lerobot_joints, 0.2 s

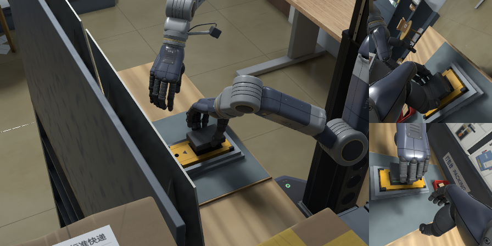R joints 48 58 -81 102 58 -67 2, 485 -93 113, 0 0 -100, 69 72 0, 62, tips 15 9 125, 21 85 126, 4 86 125, -12 86 121, -28 88 109. L joints 17 28 -32 96 50 -96 -66, 453 49 88, 19 -2 -98, 5 100 -2, 51, tips 14 -14 124, 21 -80 126, 4 -80 125, -12 -76 121, -28 -75 109. Torso joints 641. Base. Camera 977 916 1020, -35 -66 -66, -89 45 1
{"right_j1.pos": 48.2, "right_j2.pos": 57.9, "right_j3.pos": -81.4, "right_j4.pos": 102.3, "right_j5.pos": 58.4, "right_j6.pos": -66.5, "right_j7.pos": 1.7, "right_grip.pos": 64, "right_thumb_x.pos": 15.2, "right_thumb_y.pos": 8.6, "right_thumb_z.pos": 124.5, "right_index_x.pos": 20.9, "right_index_y.pos": 85.2, "right_index_z.pos": 125.8, "right_middle_x.pos": 3.6, "right_middle_y.pos": 85.7, "right_middle_z.pos": 125.1, "right_ring_x.pos": -12.3, "right_ring_y.pos": 85.7, "right_ring_z.pos": 121.4, "right_little_x.pos": -28.0, "right_little_y.pos": 88.3, "right_little_z.pos": 109.4, "left_j1.pos": 17.4, "left_j2.pos": 27.9, "left_j3.pos": -31.7, "left_j4.pos": 96.3, "left_j5.pos": 49.6, "left_j6.pos": -95.7, "left_j7.pos": -66.4, "left_grip.pos": 53, "left_thumb_x.pos": 14.4, "left_thumb_y.pos": -13.9, "left_thumb_z.pos": 124.1, "left_index_x.pos": 21.3, "left_index_y.pos": -79.9, "left_index_z.pos": 125.5, "left_middle_x.pos": 3.8, "left_middle_y.pos": -79.9, "left_middle_z.pos": 125.5, "left_ring_x.pos": -12.3, "left_ring_y.pos": -75.7, "left_ring_z.pos": 121.4, "left_little_x.pos": -27.5, "left_little_y.pos": -75.1, "left_little_z.pos": 109.2, "t1.pos": 640.8, "forward.pos": 0.0, "left.pos": 0.0, "turn_left.pos": 0.0}

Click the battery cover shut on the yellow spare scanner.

{"right_j1.pos": 48.3, "right_j2.pos": 57.8, "right_j3.pos": -81.4, "right_j4.pos": 102.5, "right_j5.pos": 58.3, "right_j6.pos": -66.4, "right_j7.pos": 1.7, "right_grip.pos": 65, "right_thumb_x.pos": 15.3, "right_thumb_y.pos": 8.4, "right_thumb_z.pos": 124.1, "right_index_x.pos": 20.9, "right_index_y.pos": 85.4, "right_index_z.pos": 125.8, "right_middle_x.pos": 3.6, "right_middle_y.pos": 85.7, "right_middle_z.pos": 125.0, "right_ring_x.pos": -12.3, "right_ring_y.pos": 85.6, "right_ring_z.pos": 121.2, "right_little_x.pos": -27.9, "right_little_y.pos": 88.2, "right_little_z.pos": 109.4, "left_j1.pos": 17.2, "left_j2.pos": 27.0, "left_j3.pos": -31.9, "left_j4.pos": 96.5, "left_j5.pos": 49.0, "left_j6.pos": -94.7, "left_j7.pos": -66.6, "left_grip.pos": 38, "left_thumb_x.pos": 16.2, "left_thumb_y.pos": -53.9, "left_thumb_z.pos": 112.1, "left_index_x.pos": 20.3, "left_index_y.pos": -57.2, "left_index_z.pos": 120.5, "left_middle_x.pos": 4.0, "left_middle_y.pos": -65.0, "left_middle_z.pos": 121.4, "left_ring_x.pos": -12.1, "left_ring_y.pos": -72.3, "left_ring_z.pos": 121.4, "left_little_x.pos": -27.5, "left_little_y.pos": -75.0, "left_little_z.pos": 109.2, "t1.pos": 640.9, "forward.pos": -0.1, "left.pos": -0.1, "turn_left.pos": 0.0}
